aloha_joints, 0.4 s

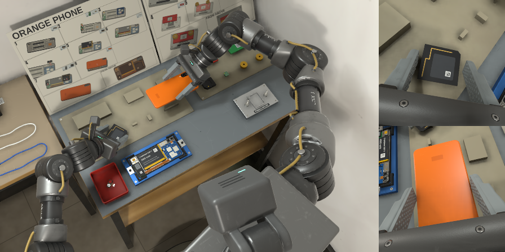R joints 55 57 -55 80 -66 24 -147, 560 -335 84, 17 74 -65, 97 -23 0, 76. L joints 48 5 -50 72 -57 -24 -136, 585 -102 25, 21 -71 -67, -96 -29 0, 63. Torso joints 784. Base. Camera 74 153 1217, 28 -34 -90, -70 -71 5
[0.842, 0.088, -0.865, 1.264, -0.997, -0.419, -2.378, 0.57, 0.962, 0.991, -0.955, 1.401, -1.154, 0.420, -2.573, 0.69, 0.784, 0.000, 0.000, 0.000]

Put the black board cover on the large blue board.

[0.842, 0.088, -0.866, 1.262, -0.996, -0.418, -2.380, 0.19, 0.962, 0.991, -0.955, 1.401, -1.154, 0.420, -2.573, 0.60, 0.784, 0.000, 0.000, 0.000]
